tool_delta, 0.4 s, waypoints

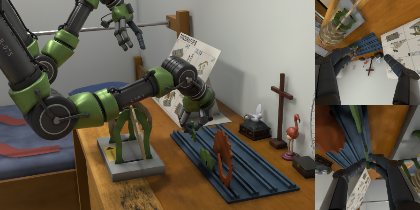R 85 493 1248, -12 88 47, -97 -1 -22, 0, tips 0 -9 144, 12 9 146, -12 8 147. L -88 294 1508, 35 86 -38, 46 20 87, 79, tips 0 49 146, 12 -48 147, -12 -48 147. Base. Camera 593, -1 32 95, 100 4 0

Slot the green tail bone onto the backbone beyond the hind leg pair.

R524534380523508555499t500517491i500486494m500485493 L500500500500500500501t500500500i500500500m500500500 B500500500
